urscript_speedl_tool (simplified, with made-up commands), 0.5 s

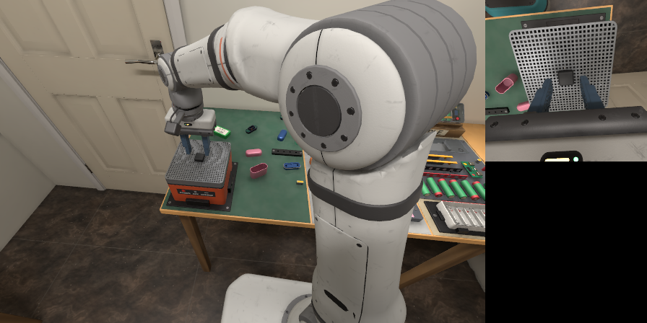R -123 425 427, 0 100 0, -99 0 10, 41. Base. Head 8 48. Camera 579, 0 74 67, 100 0 0

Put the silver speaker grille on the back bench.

speedl(in_tool([0.000, -0.002, 0.046, 0.00, 0.00, 0.00]), a=5)
rq_move(159)
set_base([0.000, 0.000, 0.000])
set_head([0.00, 0.00])
